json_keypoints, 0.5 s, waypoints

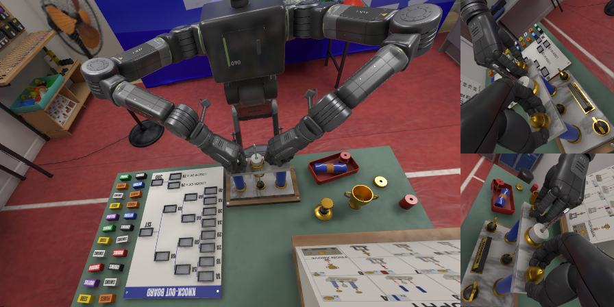R 450 -74 1064, 0 0 -100, 34 94 0, 21, tips 15 29 124, 24 65 125, 7 64 125, -10 40 59, -21 39 53. L 450 77 1064, 0 0 -100, 0 100 0, 21, tips 15 -28 124, 24 -64 125, 6 -64 124, -10 -41 59, -21 -40 54. Base. Camera 831 22 1641, -59 -15 -80, 0 98 -18
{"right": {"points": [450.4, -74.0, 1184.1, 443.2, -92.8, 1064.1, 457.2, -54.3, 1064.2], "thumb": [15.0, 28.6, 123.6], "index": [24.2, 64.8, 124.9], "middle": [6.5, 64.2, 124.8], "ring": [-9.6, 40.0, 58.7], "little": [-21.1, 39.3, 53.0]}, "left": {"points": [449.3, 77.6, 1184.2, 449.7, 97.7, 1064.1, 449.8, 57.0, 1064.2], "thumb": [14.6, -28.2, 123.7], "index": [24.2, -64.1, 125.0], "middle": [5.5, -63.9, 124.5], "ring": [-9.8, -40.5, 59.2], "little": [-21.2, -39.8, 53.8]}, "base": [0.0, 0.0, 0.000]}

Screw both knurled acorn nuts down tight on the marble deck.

{"right": {"points": [449.5, -73.6, 1184.0, 441.0, -83.3, 1064.0, 457.1, -63.1, 1064.0], "thumb": [18.8, 51.5, 115.5], "index": [22.3, 52.4, 121.7], "middle": [5.5, 52.3, 119.7], "ring": [-10.6, 41.9, 56.5], "little": [-21.3, 41.2, 51.2]}, "left": {"points": [449.7, 77.4, 1183.1, 453.8, 89.1, 1063.1, 445.8, 65.4, 1063.1], "thumb": [17.0, -49.4, 116.8], "index": [22.2, -53.1, 122.0], "middle": [5.4, -54.5, 121.4], "ring": [-9.7, -42.2, 56.0], "little": [-21.2, -40.8, 51.8]}}
